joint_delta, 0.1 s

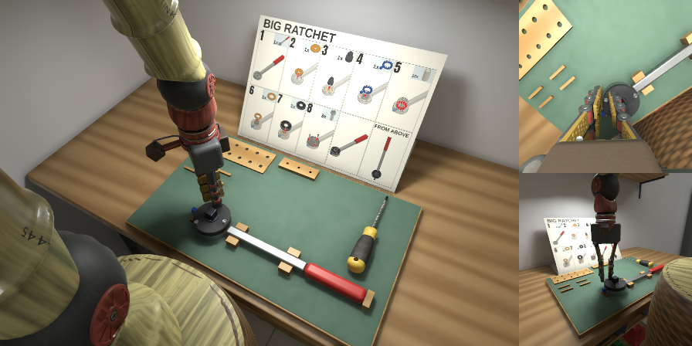R joints -15 -4 41 122 0 21 54, 359 86 67, -1 0 -100, -63 -78 1, 14. Torso joints 258. Camera 18 -244 654, 56 35 -75, 47 -88 -6

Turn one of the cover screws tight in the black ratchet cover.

R496504498497500501197500
